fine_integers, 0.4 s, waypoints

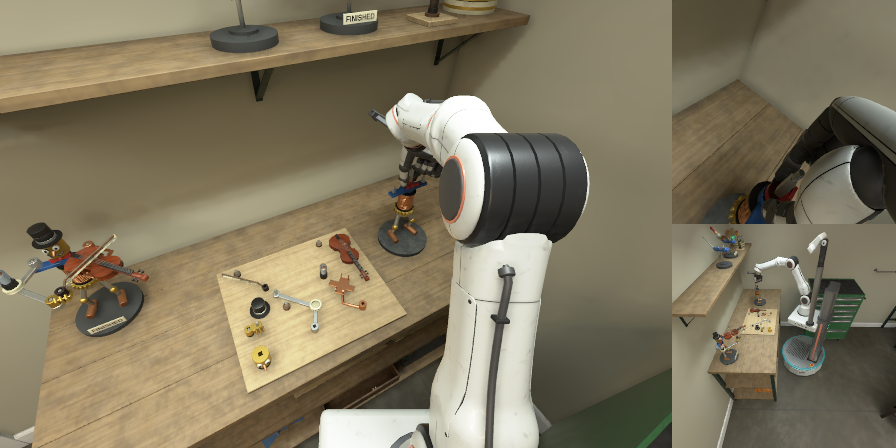R 767 -68 249, 11 9 -99, 63 -78 -1, 10, tips 22 45 177, 22 89 178, 9 63 90, -15 60 80, -31 59 73. Base. Head 0 45. Camera 23 156 803, 71 0 -71, 0 -100 0
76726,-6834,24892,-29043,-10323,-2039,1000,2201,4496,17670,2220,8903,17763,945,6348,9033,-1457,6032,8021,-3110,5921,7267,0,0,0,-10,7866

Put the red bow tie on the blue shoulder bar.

76735,-6858,24850,-29053,-10325,-2015,732,2300,4496,17670,2220,8803,17763,936,6270,9075,-1488,6070,7978,-3049,5914,7266,0,-2,-1,-7,7859
